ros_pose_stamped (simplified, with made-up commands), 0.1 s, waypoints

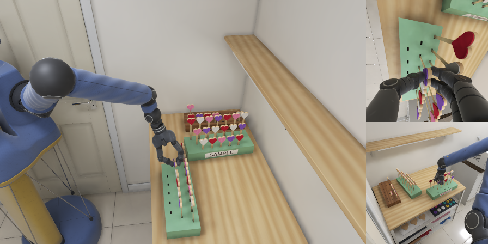R 233 -873 191, -2 -41 -91, 61 -73 31, 7, tips 0 -15 175, 15 14 178, -15 16 178. Base. Camera -531 -1324 1119, 70 37 -61, 47 -88 0
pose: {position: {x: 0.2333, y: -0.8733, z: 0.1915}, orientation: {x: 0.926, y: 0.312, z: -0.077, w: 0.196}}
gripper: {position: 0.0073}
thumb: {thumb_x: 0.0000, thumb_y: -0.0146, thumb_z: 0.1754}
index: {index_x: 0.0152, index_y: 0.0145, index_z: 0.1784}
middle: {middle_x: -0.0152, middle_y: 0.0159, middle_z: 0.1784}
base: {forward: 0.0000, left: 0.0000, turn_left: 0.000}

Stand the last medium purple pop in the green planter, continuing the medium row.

pose: {position: {x: 0.2349, y: -0.8751, z: 0.1730}, orientation: {x: 0.914, y: 0.320, z: -0.058, w: 0.244}}
gripper: {position: 0.0000}
thumb: {thumb_x: 0.0000, thumb_y: -0.0089, thumb_z: 0.1736}
index: {index_x: 0.0152, index_y: 0.0071, index_z: 0.1755}
middle: {middle_x: -0.0152, middle_y: 0.0073, middle_z: 0.1751}
base: {forward: 0.0002, left: 0.0001, turn_left: 0.000}
